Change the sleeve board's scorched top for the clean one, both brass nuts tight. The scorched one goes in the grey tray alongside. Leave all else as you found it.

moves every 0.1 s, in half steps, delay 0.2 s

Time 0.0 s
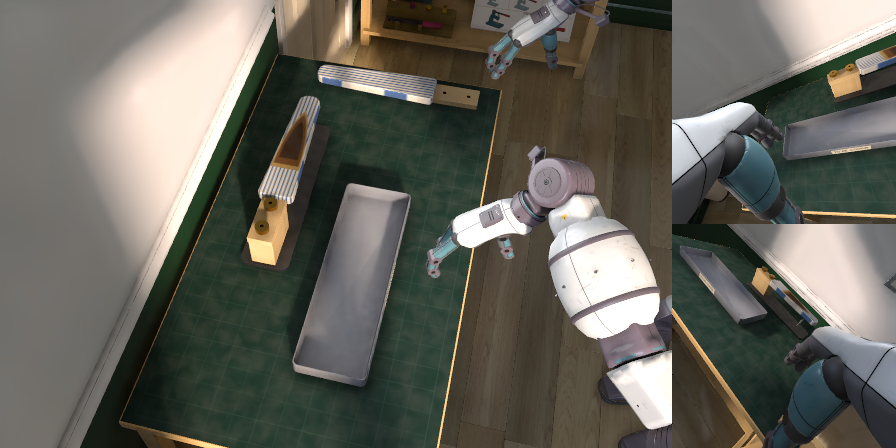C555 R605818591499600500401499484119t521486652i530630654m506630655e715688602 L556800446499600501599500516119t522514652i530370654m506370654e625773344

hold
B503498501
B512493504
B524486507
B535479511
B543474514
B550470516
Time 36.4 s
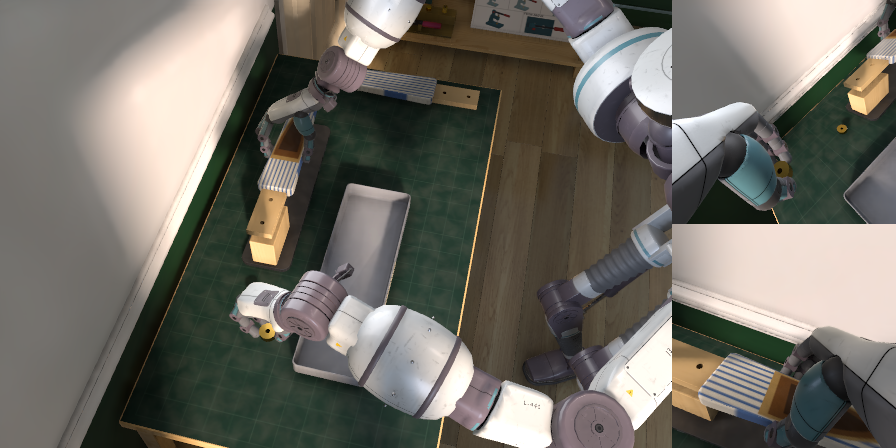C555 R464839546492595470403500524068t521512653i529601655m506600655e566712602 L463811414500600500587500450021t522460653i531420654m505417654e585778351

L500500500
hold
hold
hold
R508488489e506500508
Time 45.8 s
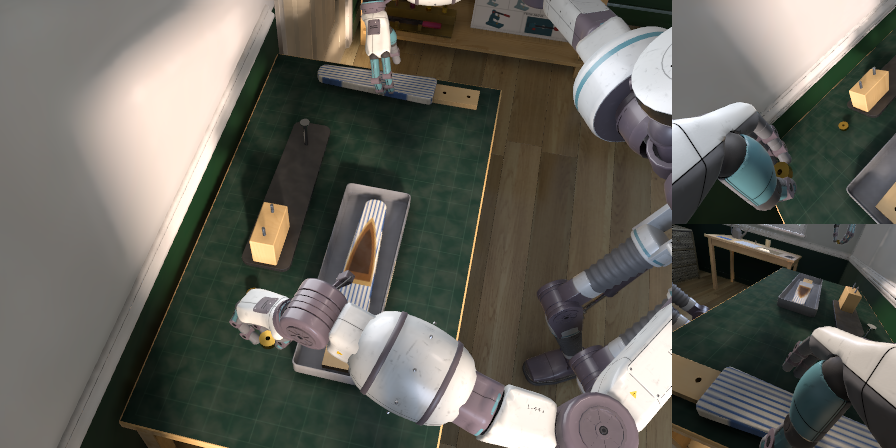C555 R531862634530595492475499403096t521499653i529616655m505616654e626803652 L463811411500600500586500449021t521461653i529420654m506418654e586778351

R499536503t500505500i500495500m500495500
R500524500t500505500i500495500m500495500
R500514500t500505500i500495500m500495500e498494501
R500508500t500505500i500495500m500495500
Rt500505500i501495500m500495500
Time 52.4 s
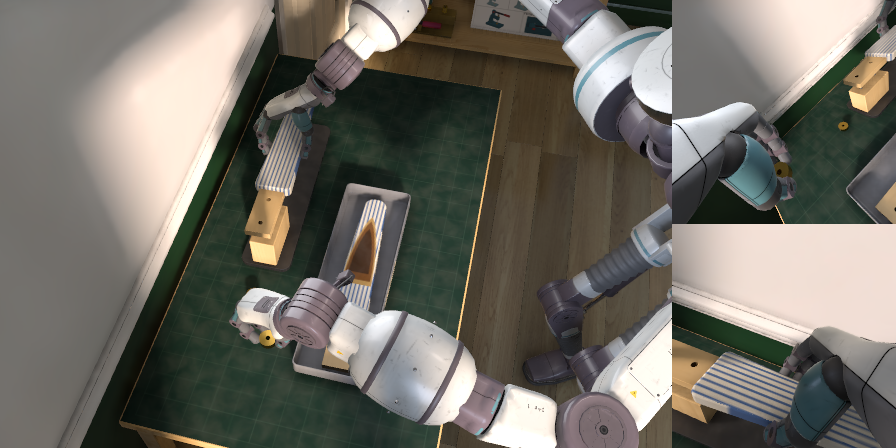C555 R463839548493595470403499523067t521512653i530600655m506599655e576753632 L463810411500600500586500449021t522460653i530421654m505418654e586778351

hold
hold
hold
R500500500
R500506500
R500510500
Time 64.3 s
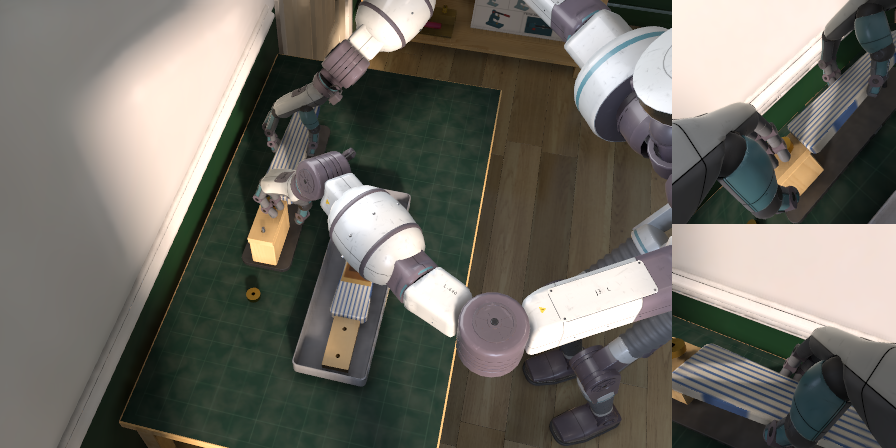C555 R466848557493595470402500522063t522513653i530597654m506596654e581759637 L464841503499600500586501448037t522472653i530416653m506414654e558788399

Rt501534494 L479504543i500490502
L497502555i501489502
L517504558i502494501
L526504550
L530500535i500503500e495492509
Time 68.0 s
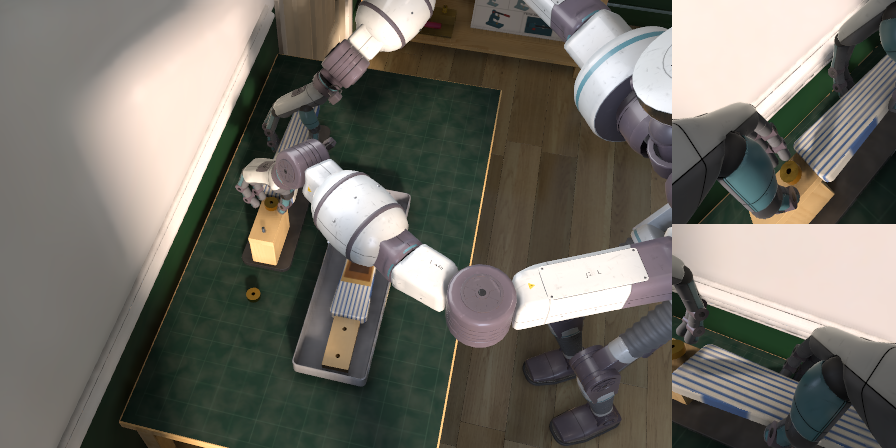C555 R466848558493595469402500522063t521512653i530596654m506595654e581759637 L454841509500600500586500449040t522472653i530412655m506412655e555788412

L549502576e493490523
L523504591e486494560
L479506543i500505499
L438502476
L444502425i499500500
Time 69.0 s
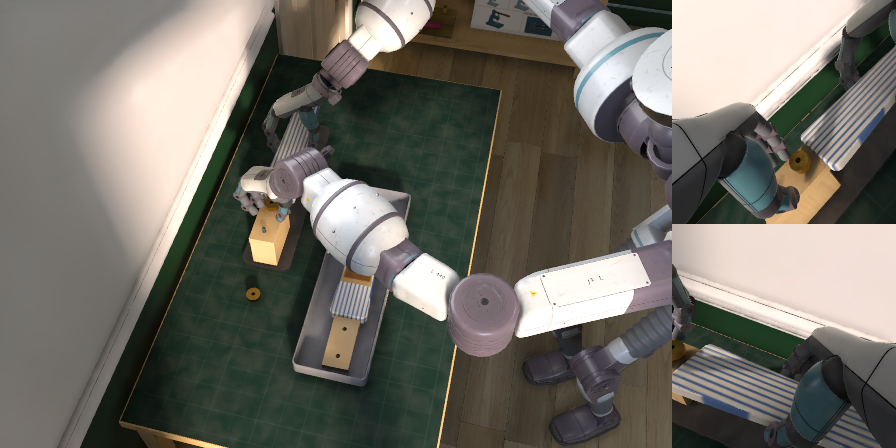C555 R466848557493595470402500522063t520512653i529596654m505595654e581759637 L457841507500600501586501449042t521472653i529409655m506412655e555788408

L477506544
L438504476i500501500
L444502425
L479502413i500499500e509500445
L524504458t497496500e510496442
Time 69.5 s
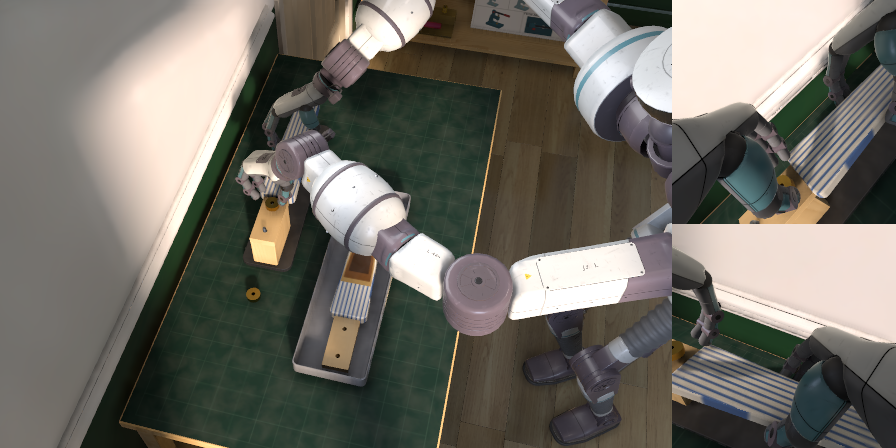C555 R466848558493595469402500522063t520512653i530596654m506595654e581759637 L454841515500600500586500448043t525476654i530413654m506411655e554788417

L560502529
L552502577
L523504591i500507500
L474506543i500504500e489496556
L436504477i500501500e496498529
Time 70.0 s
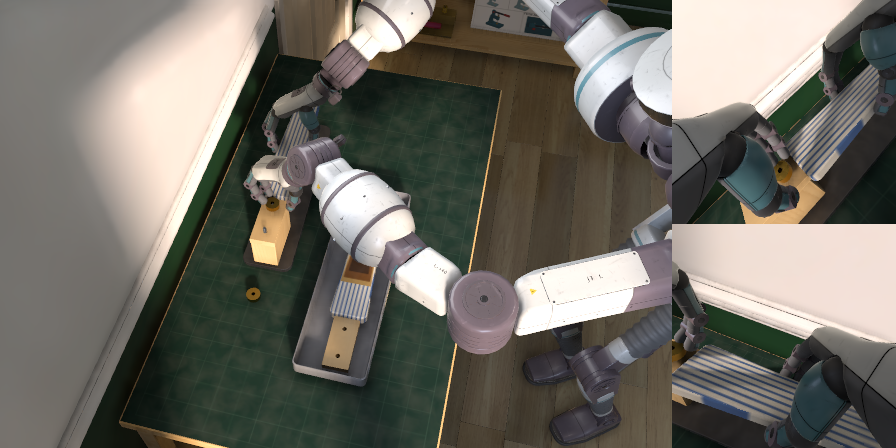C555 R466848557493595470402500522063t520512653i529596654m506595654e581759637 L461841515499600501586501449041t521472653i530410655m506410655e555788409

L444502425e502500481
L480504412
L524504458
L560502529
L550500578e495494522
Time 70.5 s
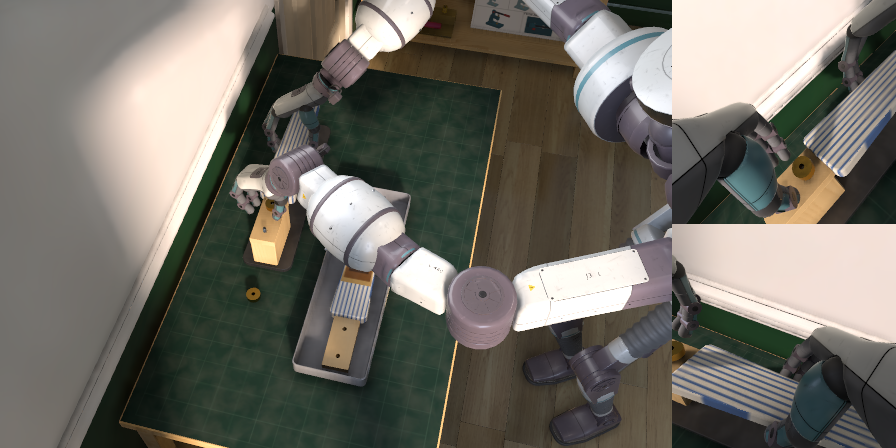C555 R466848558493595470402500522063t520512653i529596654m506595654e581759637 L453841505500600500586500449040t521472654i530412655m506411655e555788411

L521504592e487492561
L474506543e489496556
L437504475e495498527
L446502424
L479502413
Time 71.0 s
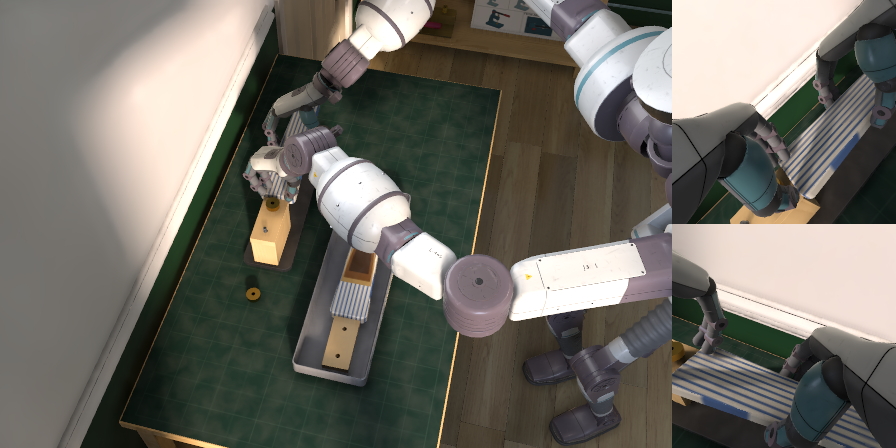C555 R466848558493595469402500522063t520512653i530596654m506595654e581759637 L457841519500600500586500449040t521472654i530412655m506411655e554787416

L525506459t497496499
L559502527500498500500t500499500
Rt502536495m501488498 L547500580498484501500e491490533
L512502596499472498500e482482579
L469504541499466498500i500504500
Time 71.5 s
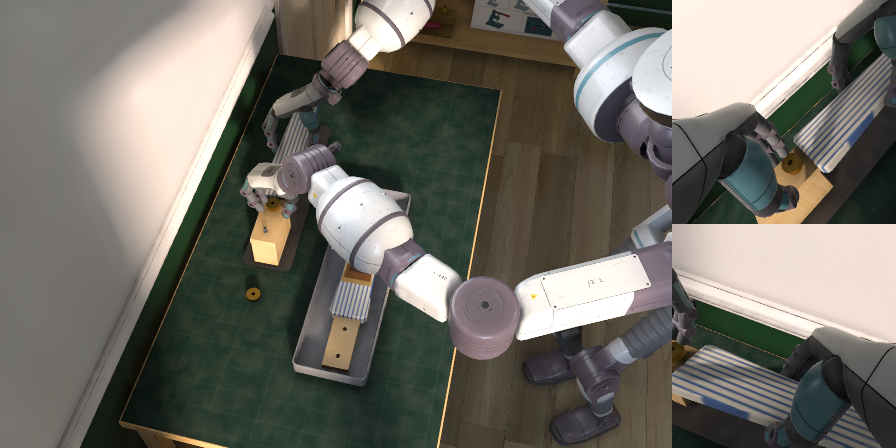C555 R466848557493595470402500522063t520512653i529596654m506595654e581759637 L460841510499600501587501451043t521472653i529405655m506412655e556788407

L442502466498464501500i500501500
L466502414500462500500
L504502412500462500500e509490440
L514504473498462501500t497497499e500488491
L512500549498462501500t499499499e492490557
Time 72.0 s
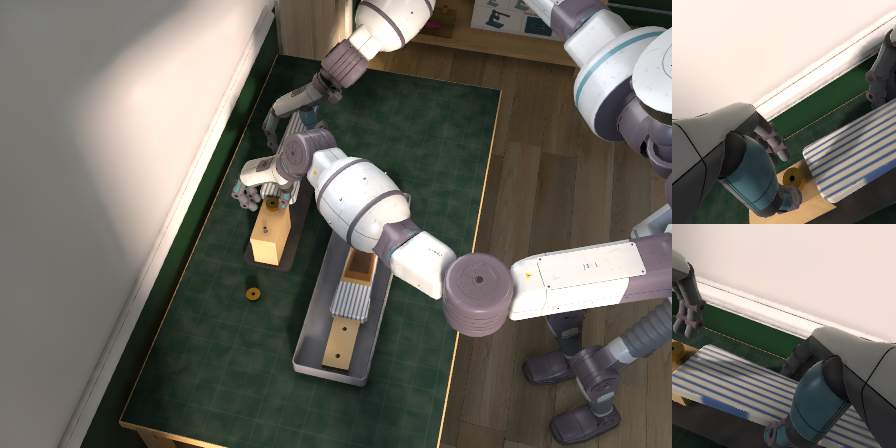C555 R466848558493595470402500522063t521512653i530596654m506595654e581759637 L454841508500600500598500482041t523473654i530412655m506412655e554786416

L507502561498454501500e488490581
L502502528498446501500e493490565
L499500503498462501500
hold
hold
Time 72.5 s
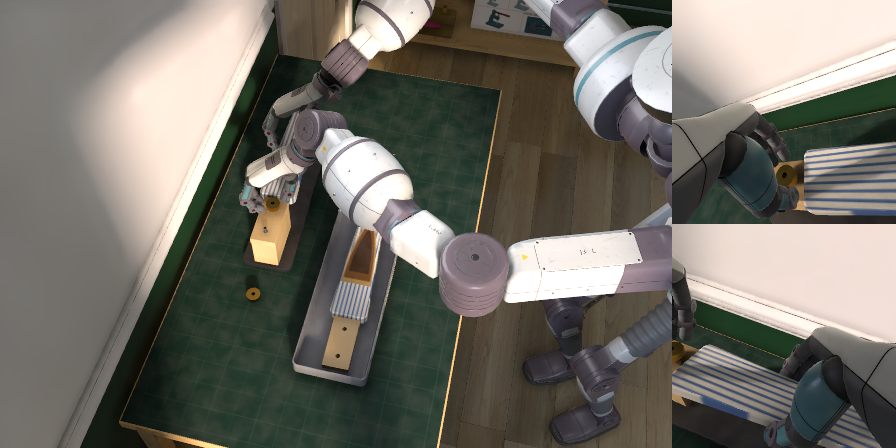C555 R466848558493595469402500522063t521512653i530596654m506595654e581758637 L457841513500600501597500524039t521472653i530412655m506412655e553783424

hold
Rt503536494
hold
L499506503t500498500i500504500m500504500
L500514504t500496500i500506500m500505500
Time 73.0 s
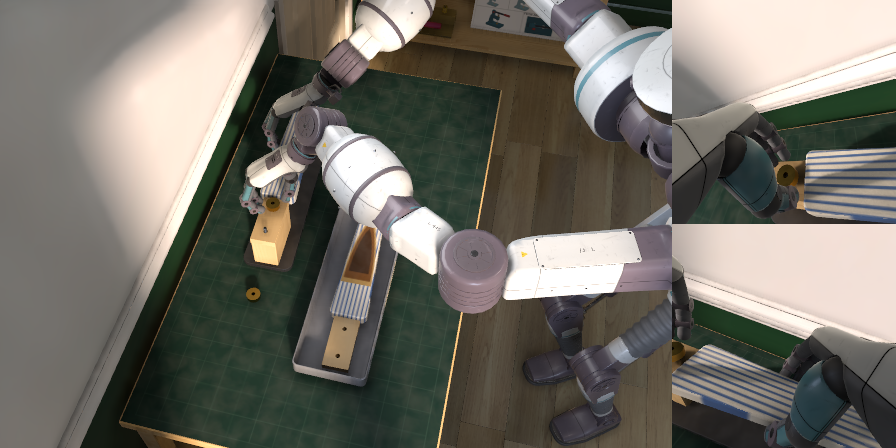C555 R466848558493595470402500522063t521512653i530596654m506595654e581758637 L457841513500600500597500526039t521472653i530412655m506412655e552783426

L501516506i500506500m500505500
L500510504t500497500i500506500m500505500
L498506501t500497501i500506500m500505500
Li500500499m500500499
Lt500496500i500499499m500499499
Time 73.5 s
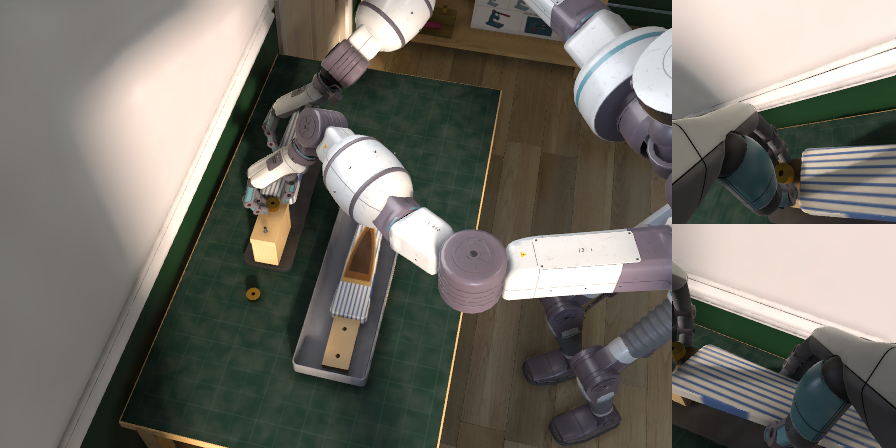C555 R466848558493595470402500521063t521512653i530596654m506595654e581759637 L457843514499600500597501526027t521467653i530420655m506418655e552784427

Lt500494500
Lt500494499i500499500
Lt501493498i500504499m500502500
Lt502479493i499514496m500507498
Lt504466486i499523492m500512495
Lt504462484i499525491m501514495
Lt505459481i499526489m501515494
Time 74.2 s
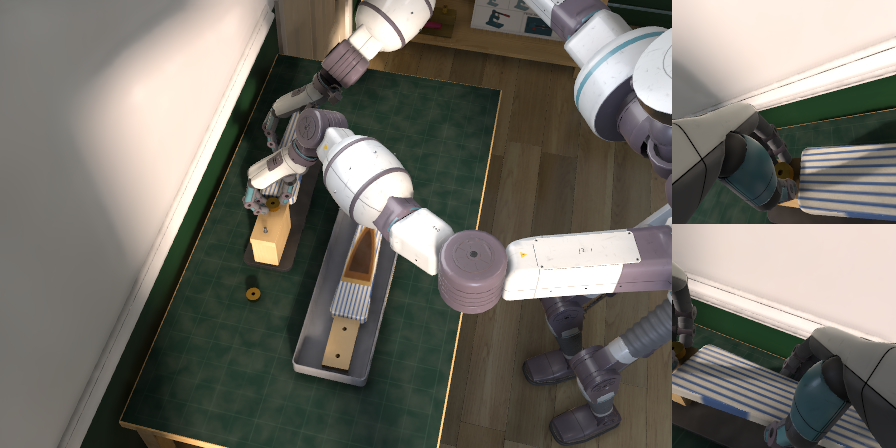C555 R466848558493595470402500521063t521512653i530596654m506595654e581759637 L457844514500600500597500526023t522462653i530420654m506418654e553784427

L497500499500506500500
L499500498500520500500
L499500498499534498500
L499500498499544498500
L499500498502548499500e505502455
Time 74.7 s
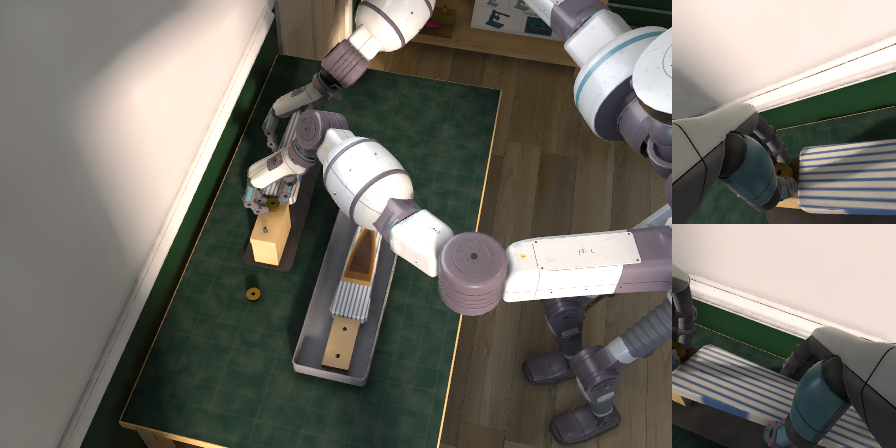C555 R466848558493595470402500521063t521512653i530596654m506595654e581759637 L457844514499600500598501519019t523460652i528422654m505419654e553785425

L499500498502548499500t501461482
L499500498502546499500
L499500498502542499500
L499500498502538499500
L499500498500536500500t498461482i501526490e502504486
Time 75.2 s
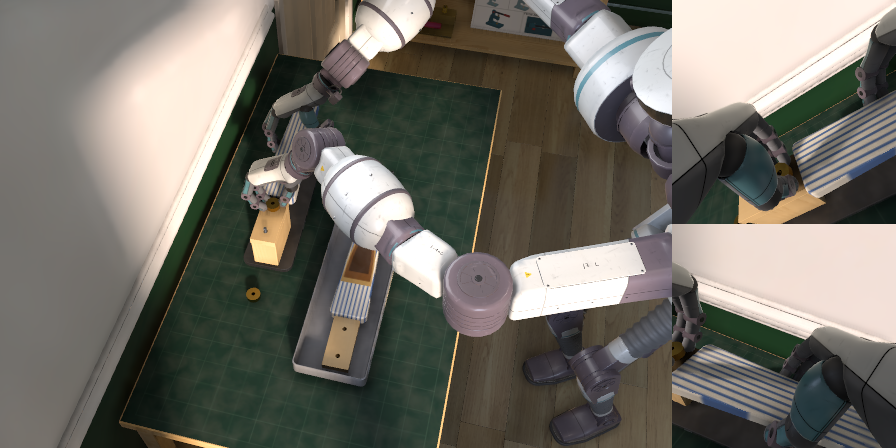C555 R466848557493595470402500521063t521512653i530596654m506595654e581759637 L458844514500600500598500478019t525460652i528422653m505420653e554786416

L497500499500532500500
L497500499502526499500
L497500499502518499500
hold
Lt495461482
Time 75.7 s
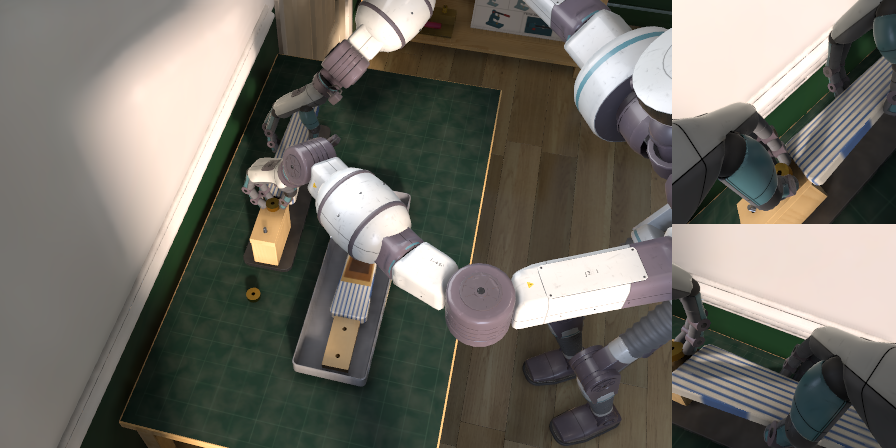C555 R466848557493595470402500521063t521512653i530596654m506595654e581759637 L458844513500600500586500449018t526460652i529422654m505420653e555789412

R498502501500500500500 L498502501500500500500
hold
hold
hold
Lt494461482
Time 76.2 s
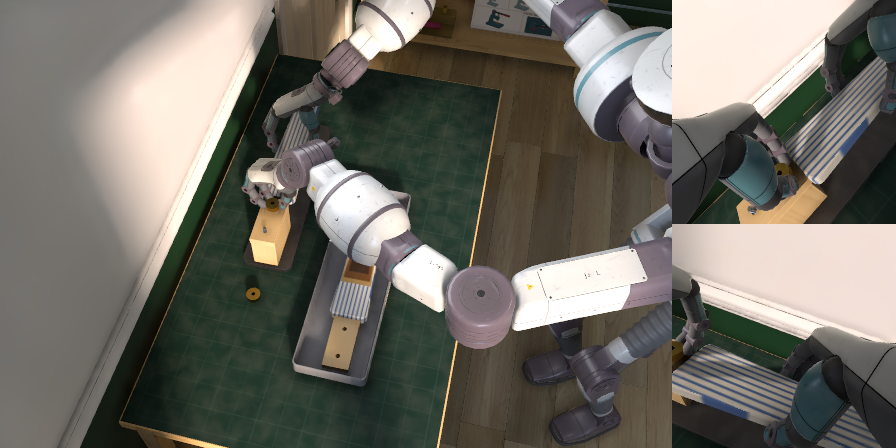C555 R466848557493595470402500521063t521512653i530596654m506595654e581759637 L458844514500600500586500449018t526460652i529422654m505420653e555789412

L498502501500500500500t497471488i501520493m501510496
L498502501500484500500t498490497i500507498m500504499
L500502500499468498500t500501500i499500500m500499500
L500502500499466498500i499499500
L500502500500472500500t501500500
L499502498498484501500t501500500i500499500m500500499
L499500498498494501500t501502500i500497500m500498500
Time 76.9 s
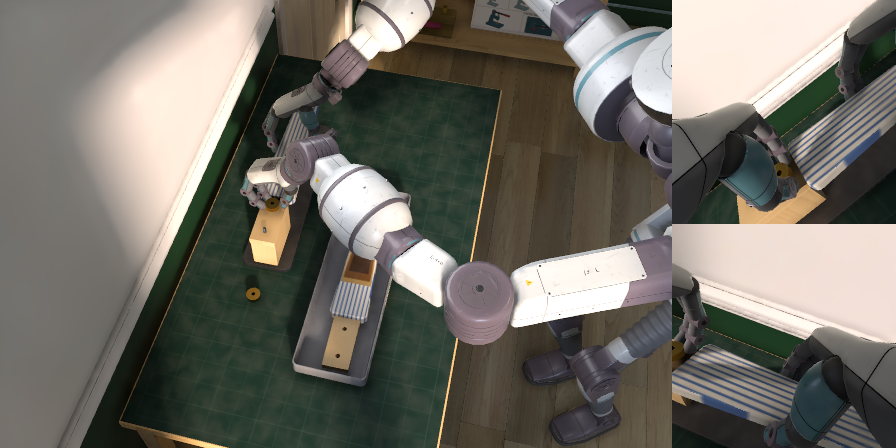C555 R466848557493595470402500521063t521512653i530596654m506595654e581759637 L458844514500600500594500466022t525462653i529420654m505418654e554788414

L499492498t499509500i500492500m500494500
L500480500t497511500i500490500m501492501
L500474500t496508500i501492500m501495500e499480498
L500474500t497503500i501498500m501499500e500478496
L497470493500502500500i501502500m500502500
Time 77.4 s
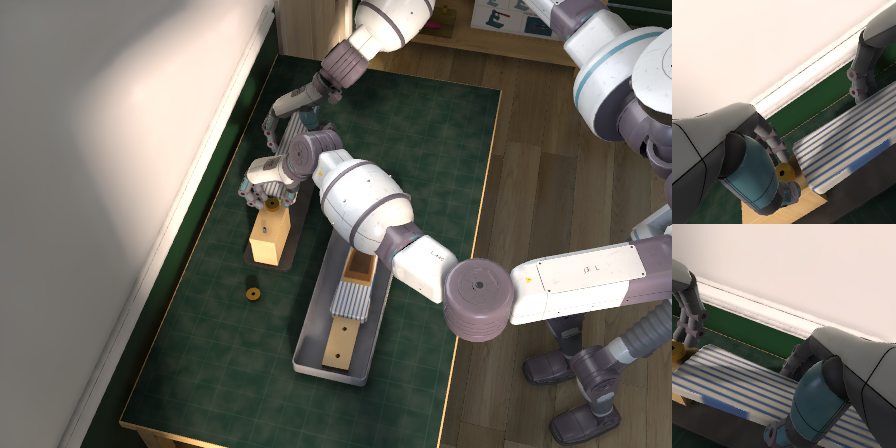C555 R466848557493595470402500521063t521512653i530596654m506595654e581759637 L458842513500600500596500473037t525470653i529412654m505411654e554786414

L496472482501506497500i500503501
L488476457502512499500
L481484432500520500500t499499500
L474494408500528500500e514506440
L471504397502530499500e518512436
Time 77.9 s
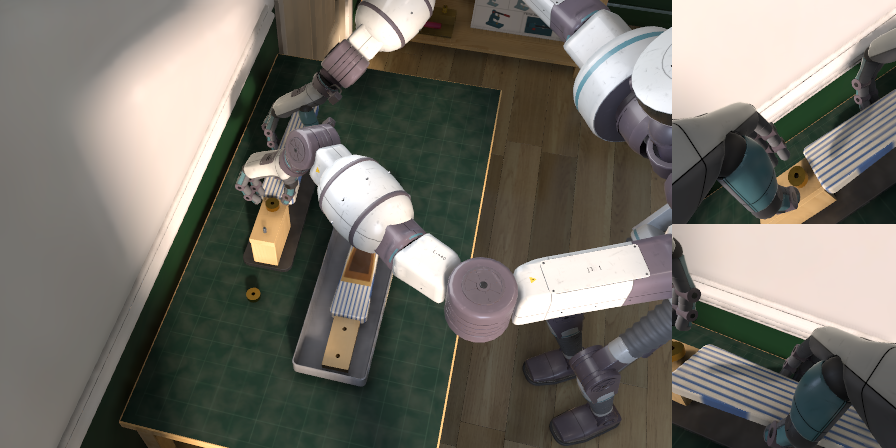C555 R466848558493595470402500521063t521512653i530596654m506595654e581759637 L457834509500600500595500468041t522473653i530411655m506411654e555782410

L473512402502528499500
L478522417500526500500
L482536438500520500500
L486556451499514498500
L488580457499512498500e509542491
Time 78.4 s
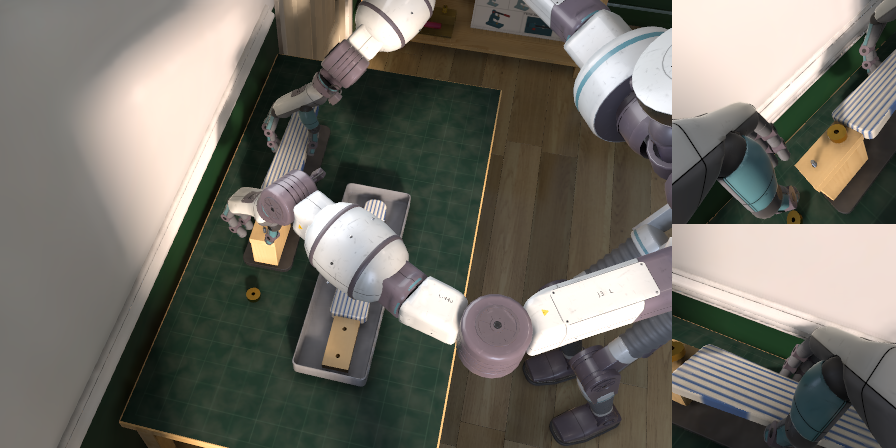C555 R466848558493595470402500521063t521512653i530596654m506595654e581759637 L450835484500600500584500445040t521472653i530412655m506412654e559787396

L489594459500512500500e510548493
L489594463500510500500e509550500
L491580471500508500500e507544506
L493560481500506500500e505532506
L497540488500504500500e504522505
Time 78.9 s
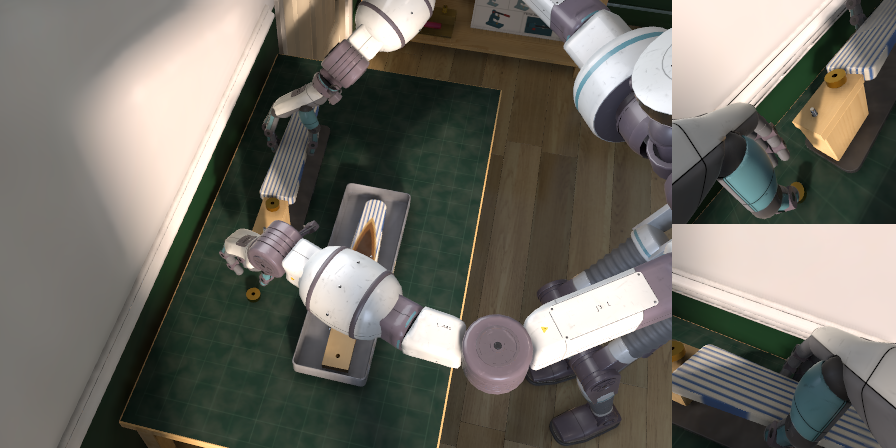C555 R466848558493595470402500521063t521512653i530596654m506595654e581759637 L447856472500600500576500435040t521472653i530412655m506412654e561798394

L499522494e503512501
hold
hold
hold
hold
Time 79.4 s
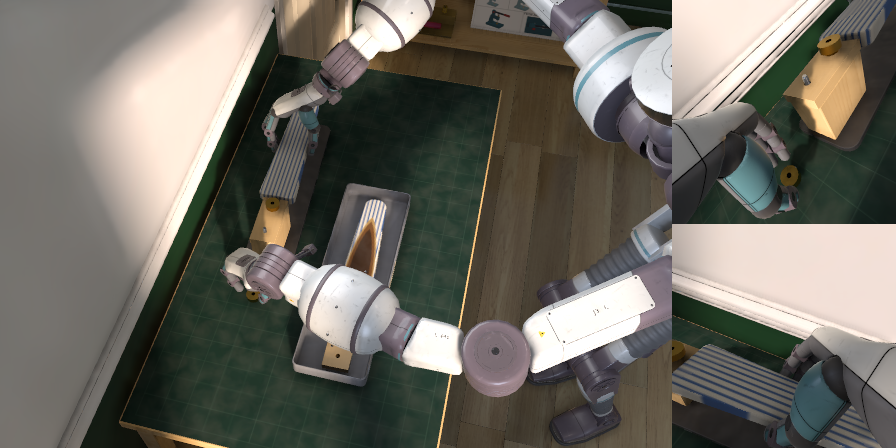C555 R466848558493595470402500521063t521512653i530596654m506595654e581759637 L446866469500600500574500433040t521472653i530412655m506412654e562804395

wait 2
L500498500
hold
L500500500
hold
L500504500i500503499m500501500
L502516504t500496500i500506499m500504500
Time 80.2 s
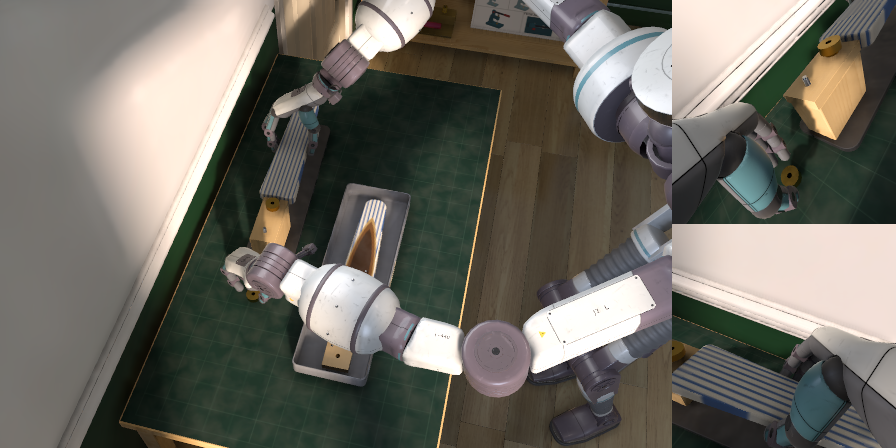C555 R466848558493595470402500521063t521512653i530596654m506595654e581759637 L446866469500600500574500433040t521472653i530412655m506412654e562804395

L503530505i500505500
L503528505i500504500m500504500
L501518502t500497500i500504500m500504500
L498508501t500497500i500505500m500504500
Lt500497500m500504500
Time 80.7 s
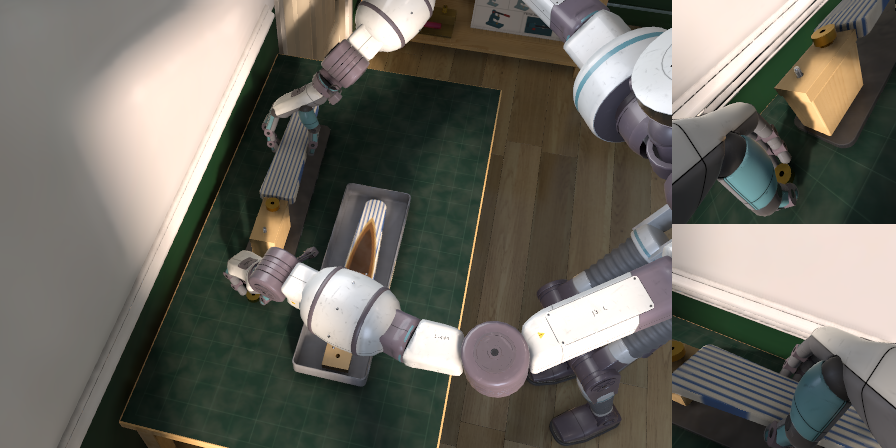C555 R466848558493595470402500521063t521512653i530596654m506595654e581759637 L447870470500600500574500433030t522468653i530418654m506416654e562806396

Lt500497500i500504500m500504500
L499502498t500501500i500501500m500499500
Lt501490498i500506498m500502499
Lt502479494i500512496m500505498
L500500500t502477493i500514495m500507497
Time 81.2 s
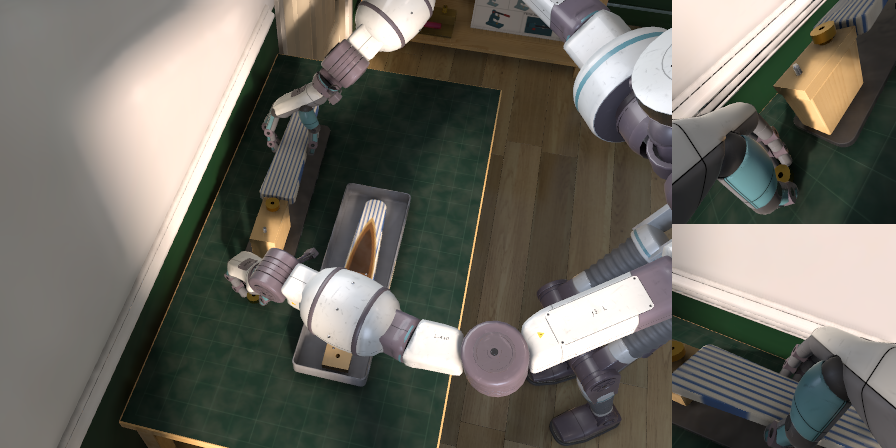C555 R466848558493595470402500521063t521512653i530596654m506595654e581759637 L446871470500600500574500433025t522467653i530423655m506419654e562807396

Lt501483495i500511496m501506498
Li499512497m501507498
Li499511497
hold
hold
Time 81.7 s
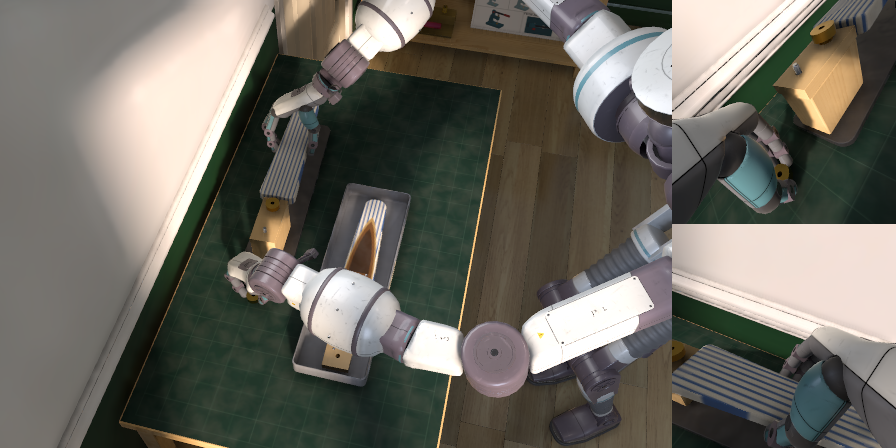C555 R466848558493595470402500521063t521512653i530596654m506595654e581759637 L446871470500600500574500433021t522463652i530424654m506420654e563807396

R500504500 L500496500
R500506500 L500492500
R500510500 L498480501
R500512500 L500468504
R500514500 L501448511500502500500e496472495
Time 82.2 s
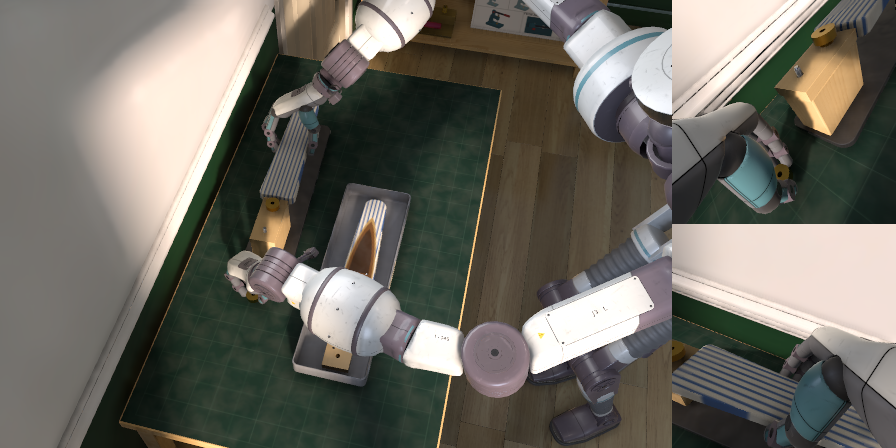C555 R466848558493595470402499521063t521512653i530596654m506595654e581759637 L447870470500600500574500433021t522463652i530424654m506420654e563806396

R500516500t503536495m500487497 L501430517500504500500t501480494i500513495m500508497e490460498
L501408526500504500500t502478493i500515494m500509496e489452501
L505400533500504500500t502475492i499516494m501510496e488448503
L503402534500506500500e488448508
L503418530e488456512
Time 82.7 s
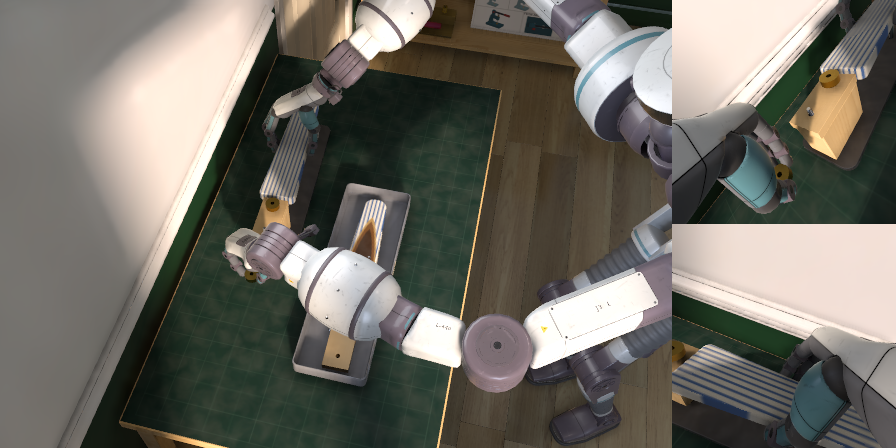C555 R466848557493595470402499521063t521512653i530596654m506595654e581759637 L447851474500600500572500431020t522463652i531426654m505420654e561798395

L503444530501504497500e492470515
L502464537502506499500
L505490553500508500500
L506502564500510500500
L507512557499510498500
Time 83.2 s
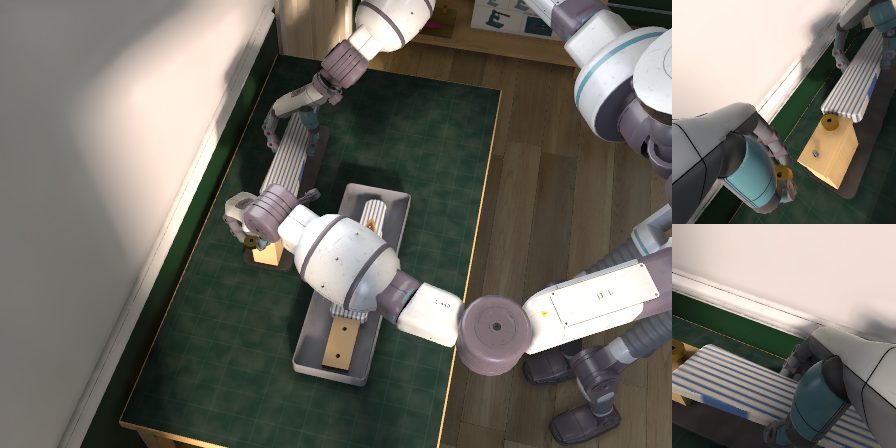C555 R466848557493595470402499521063t521512653i530596654m506595654e581759637 L449834485500600500568500427020t521463653i530426654m506420654e558788400

L505514538500506500500
L500510518
hold
hold
L498502501
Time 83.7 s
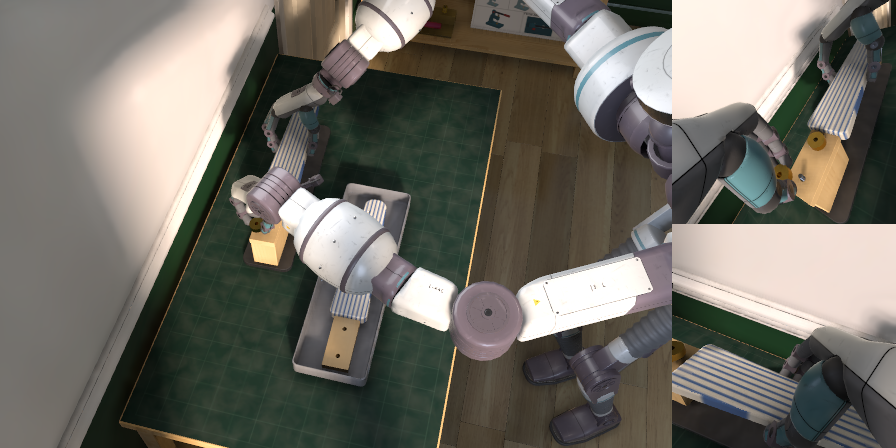C555 R466848557493595470402499521063t521512653i530596654m506595654e581759637 L451836494500600500565500424020t521463653i530426654m506420654e556790405

hold
hold
L496504500
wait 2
Lt504475491i500514495
hold
